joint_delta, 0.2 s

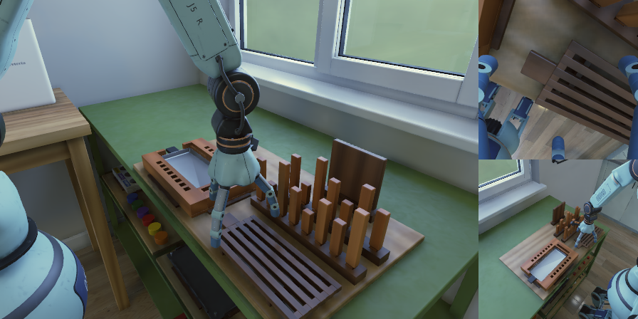R joints 15 21 127 7 25 69, 349 -97 75, 0 2 -100, 0 -100 -2, 142, tips 0 -81 147, 69 40 146, -70 40 146. Torso joints 270. Base. Camera 72 -510 466, 51 72 -47, 81 -58 -2

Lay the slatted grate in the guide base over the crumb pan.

R511509497497493492500t500500500i500500500m500500500
